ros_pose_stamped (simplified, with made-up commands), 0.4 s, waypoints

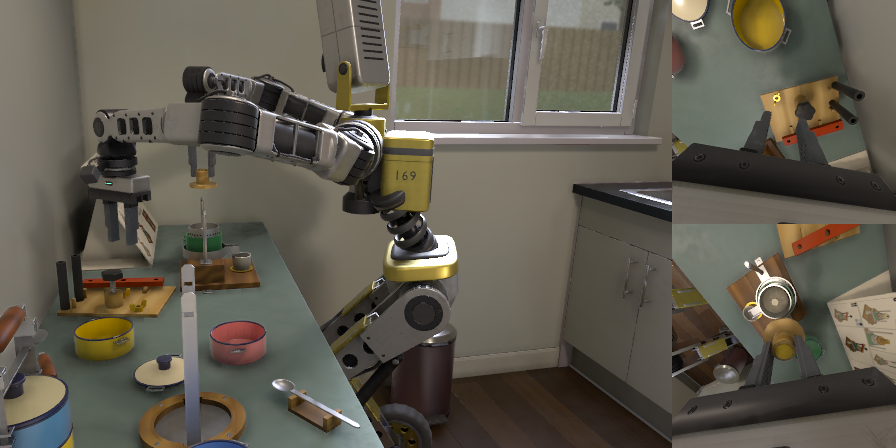R 408 53 247, 0 -1 -100, 99 12 0, 30. L 460 340 163, 0 0 -100, 95 -30 0, 36. Base. Camera -85 1312 465, 13 -96 -25, -99 -14 3
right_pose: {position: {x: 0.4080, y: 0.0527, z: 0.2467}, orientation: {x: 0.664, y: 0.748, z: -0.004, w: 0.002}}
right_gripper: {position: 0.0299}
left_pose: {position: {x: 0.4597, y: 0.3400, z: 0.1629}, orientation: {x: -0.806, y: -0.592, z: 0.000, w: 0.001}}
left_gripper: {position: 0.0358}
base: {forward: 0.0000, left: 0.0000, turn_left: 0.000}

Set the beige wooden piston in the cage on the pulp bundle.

right_pose: {position: {x: 0.3948, y: 0.0883, z: 0.2077}, orientation: {x: 0.664, y: 0.748, z: 0.001, w: 0.001}}
right_gripper: {position: 0.0241}
left_pose: {position: {x: 0.4597, y: 0.3399, z: 0.1630}, orientation: {x: -0.806, y: -0.592, z: 0.000, w: 0.001}}
